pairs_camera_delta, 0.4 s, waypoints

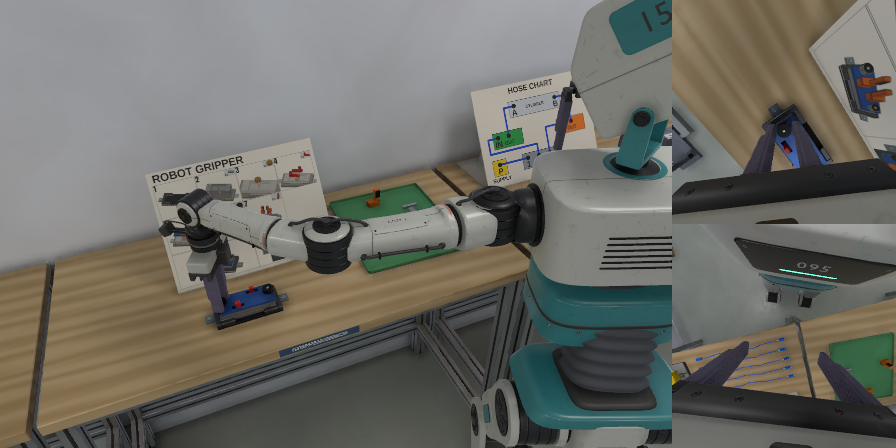R 557 -174 1123, 5 81 59, -100 3 5, 128. L -265 176 1178, 5 81 59, 10 -59 80, 31. Base. Camera 868, -5 -81 -59

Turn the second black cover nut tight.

R: position x=+0 y=+0 z=+0 | L: position x=+0 y=-1 z=+0 rotation rx=-2.9 ry=-44.3 rz=-32.1 | base forward=+0 left=+0 turn_left=+0.0
